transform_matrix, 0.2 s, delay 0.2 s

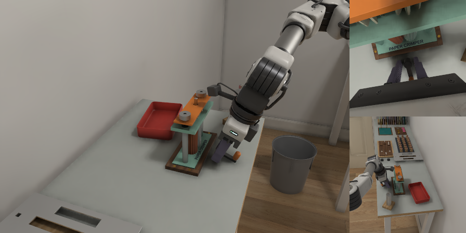R 663 173 18, 38 5 -92, 15 -99 0, 32. Base. Camera 449 726 451, 46 -74 -49, -86 -51 -2
matrix: 0.912 0.154 0.380 0.663 0.144 -0.988 0.055 0.173 0.384 0.005 -0.923 0.018; gripper: 0.032
base: 0.000 0.000 0.000

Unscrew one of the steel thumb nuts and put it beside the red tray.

matrix: 0.912 0.155 0.380 0.664 0.144 -0.988 0.055 0.172 0.384 0.005 -0.923 0.061; gripper: 0.035
